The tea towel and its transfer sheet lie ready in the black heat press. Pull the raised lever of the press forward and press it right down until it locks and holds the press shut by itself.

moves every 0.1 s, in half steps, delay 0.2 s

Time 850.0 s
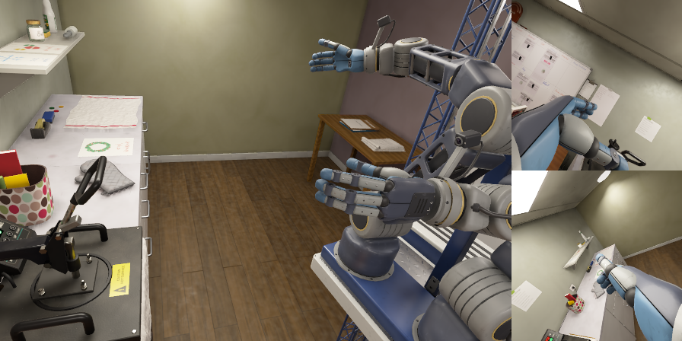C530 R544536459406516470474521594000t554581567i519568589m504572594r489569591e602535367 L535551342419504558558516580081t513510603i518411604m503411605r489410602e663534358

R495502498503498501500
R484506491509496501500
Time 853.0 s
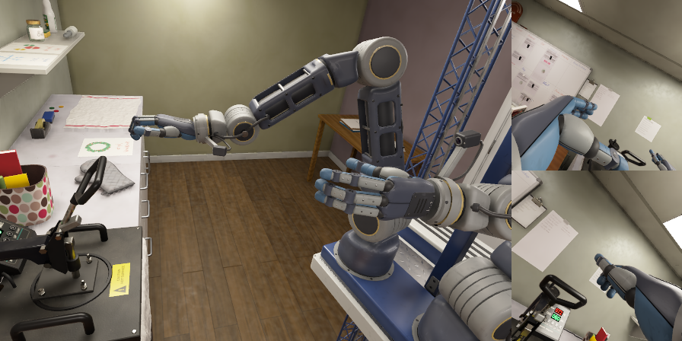C530 R447584400434571476428431493000t554580567i519567588m504571593r489566589e564531428 L535551342419504558558516580081t513510603i518411604m503411605r489410602e663534358

R479508484513494501500e475506484
Re491502493
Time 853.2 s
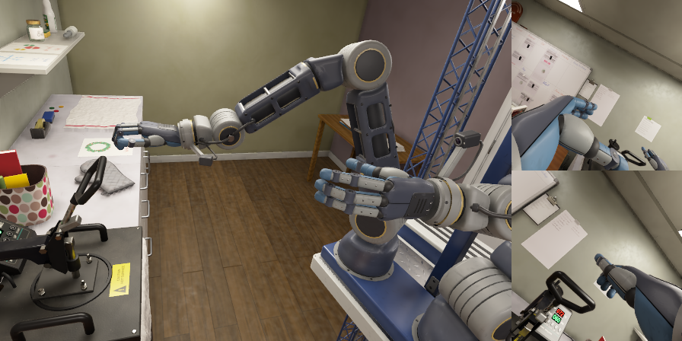C530 R440587396434573480429432482000t554580567i519567588m504571593r489566589e559532426 L535551342419504558558516580081t513510603i518411604m503411605r489410602e663534358

R502498499
hold
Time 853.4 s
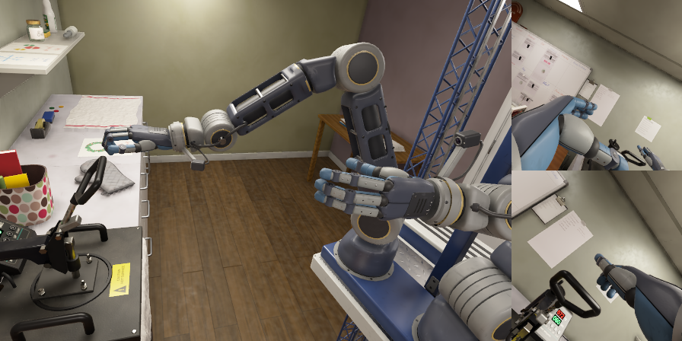C530 R439588395434573481430432480000t554580567i519567588m504571593r489566589e557533425 L535551342419504558558516580081t513510603i518411604m503411605r489410602e663534358

hold
hold
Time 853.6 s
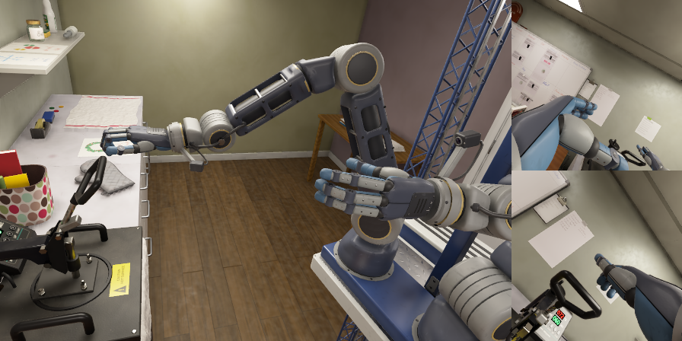C530 R439588395434573481430432480000t554580567i519567588m504571593r489566589e557533425 L535551342419504558558516580081t513510603i518411604m503411605r489410602e663534358

hold
R505496502
hold
R505496502
hold
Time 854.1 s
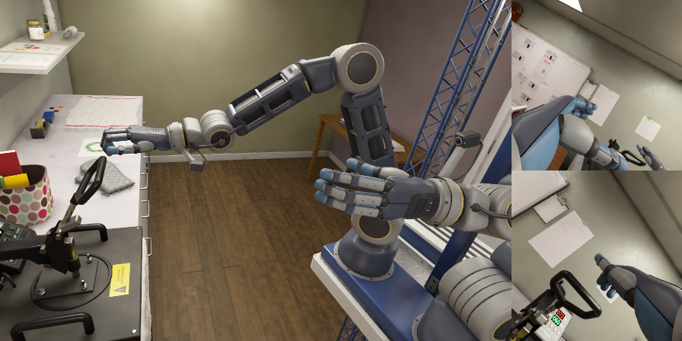C530 R439587395434573481430432480000t554580567i519567588m504571593r489566589e558532425 L535551342419504558558516580081t513510603i518411604m503411605r489410602e663534358

hold
R488502496
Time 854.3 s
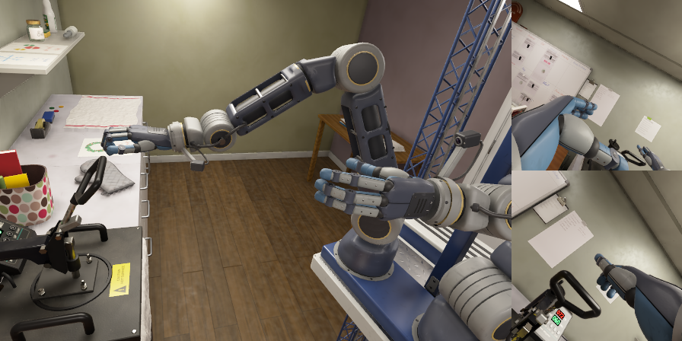C530 R439587395434573481430432480000t554580567i519567588m504571593r489566589e558532425 L535551342419504558558516580081t513510603i518411604m503411605r489410602e663534358

R471506491e469512490
R465512492e463514486
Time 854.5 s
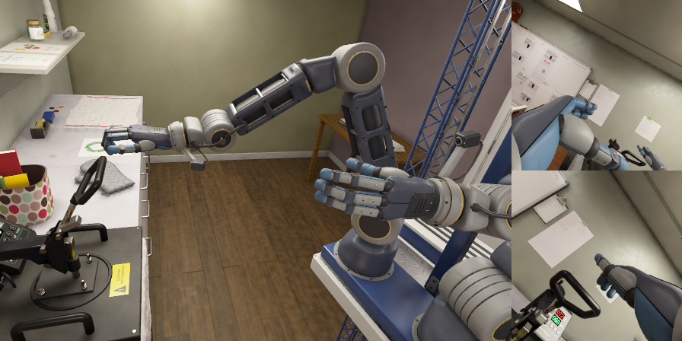C530 R438588395434573481430432480000t554580567i519567588m504571593r489566589e557533425 L535551342419504558558516580081t513510603i518411604m503411605r489410602e663534358

R469518490e465516485
R478526493e469514486
